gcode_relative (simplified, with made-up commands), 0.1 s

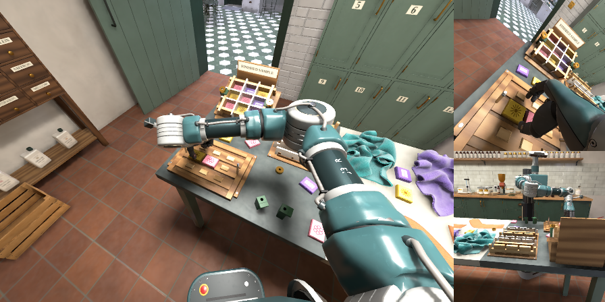R 538 53 69, 2 0 -100, 84 -54 2, 52, tips 14 13 124, 23 79 125, 6 79 125, -10 40 65, -21 37 59. Base. Camera 130 -8 555, 62 -7 -78, -10 -99 0

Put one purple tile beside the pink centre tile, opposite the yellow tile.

G91 G1 X-7.7 Y-19.5 Z9.2 A0.0 B0.0 C0.0 S52.0
M100 (ring) 0.0 0.0 1.3
